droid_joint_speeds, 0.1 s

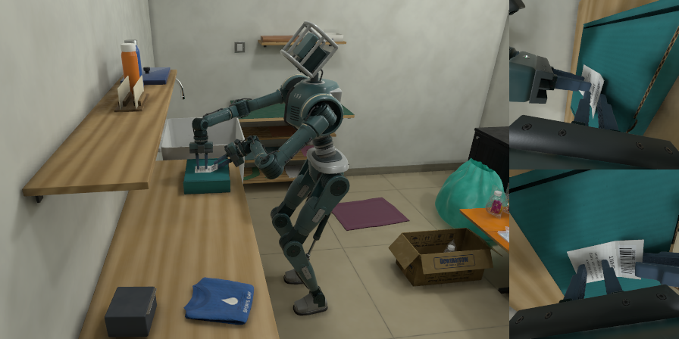R joints 73 5 -76 53 75 -82 -42, 570 4 79, 1 17 -99, -100 4 0, 28. L joints 52 20 -87 108 -7 -86 -4, 495 7 88, 87 -4 -50, -50 2 -87, 14. Torso joints 406. Base. Camera 567 1768 866, -13 -90 -42, -99 14 0

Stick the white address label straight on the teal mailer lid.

[0.00, 0.00, 0.00, 0.00, 0.00, 0.00, 0.00, 0.75, -0.04, 0.02, -0.02, 0.15, -0.05, -0.13, 0.00, 0.87, 0.000, 0.000, 0.000, 0.00]
